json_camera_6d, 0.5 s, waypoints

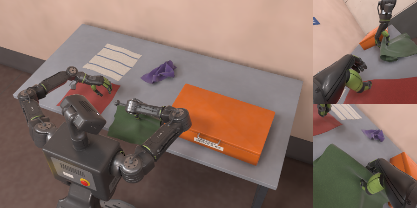R -92 74 2006, 1 69 73, 37 -68 63, 21, tips 16 36 121, 22 69 125, 4 74 124, -12 74 121, -28 78 109. L -297 -64 2083, 44 66 60, -90 31 32, 41, tips 15 -19 124, 21 -75 125, 4 -74 125, -12 -75 122, -28 -77 109. Base. Camera 1562, -2 -67 -74
{"right": {"position": [-0.092, 0.074, 2.006], "rotation": [-0.927, -0.264, 0.265, 0.374, -0.676, 0.635], "gripper": 0.021, "thumb": [0.016, 0.036, 0.121], "index": [0.022, 0.069, 0.125], "middle": [0.004, 0.074, 0.124], "ring": [-0.012, 0.074, 0.121], "little": [-0.028, 0.078, 0.109]}, "left": {"position": [-0.297, -0.064, 2.083], "rotation": [-0.026, 0.682, -0.731, -0.898, 0.306, 0.317], "gripper": 0.041, "thumb": [0.015, -0.019, 0.124], "index": [0.021, -0.075, 0.125], "middle": [0.004, -0.074, 0.125], "ring": [-0.012, -0.075, 0.122], "little": [-0.028, -0.077, 0.109]}, "base": [0.000, 0.000, 0.000]}

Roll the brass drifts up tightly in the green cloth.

{"right": {"position": [-0.092, 0.071, 2.003], "rotation": [-0.928, -0.263, 0.264, 0.373, -0.678, 0.634], "gripper": 0.000, "thumb": [0.018, 0.056, 0.114], "index": [0.020, 0.046, 0.119], "middle": [0.004, 0.067, 0.123], "ring": [-0.012, 0.070, 0.121], "little": [-0.027, 0.075, 0.109]}, "left": {"position": [-0.297, -0.064, 2.083], "rotation": [-0.027, 0.681, -0.732, -0.898, 0.306, 0.317], "gripper": 0.041, "thumb": [0.015, -0.019, 0.124], "index": [0.021, -0.075, 0.125], "middle": [0.004, -0.075, 0.125], "ring": [-0.012, -0.074, 0.122], "little": [-0.028, -0.077, 0.109]}, "base": [0.000, 0.000, 0.000]}
